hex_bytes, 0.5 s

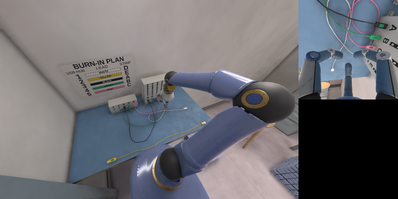R 110 539 473, -2 98 21, -2 -21 98, 30, tips 0 -23 132, 20 12 133, -19 12 132. Base. Camera 1418, 0 73 69, 100 0 0

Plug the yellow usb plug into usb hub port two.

36572B7C189F779C7CCA9800800800800800800800800800800800800
